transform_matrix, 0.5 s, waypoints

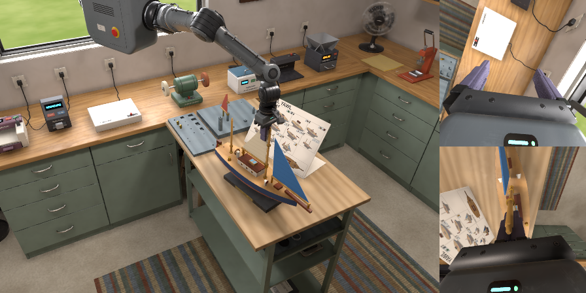R 29 -763 339, 0 0 -100, -97 25 0, 5. L 266 428 459, -34 5 -94, 21 98 -3, 94. Base. Camera -1086 -1343 1237, 64 47 -61, 59 -81 0
right matrix: -0.251 -0.968 -0.001 0.029 -0.968 0.251 0.003 -0.763 -0.002 0.001 -1.000 0.339; gripper: 0.005
left matrix: -0.915 0.210 -0.344 0.266 0.207 0.977 0.046 0.428 0.346 -0.030 -0.938 0.459; gripper: 0.094
base: 0.000 0.000 0.000

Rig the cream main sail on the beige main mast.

right matrix: -0.252 -0.968 0.000 0.029 -0.968 0.252 0.003 -0.763 -0.003 0.001 -1.000 0.335; gripper: 0.026
left matrix: -0.916 0.210 -0.342 0.266 0.207 0.977 0.045 0.428 0.344 -0.029 -0.939 0.459
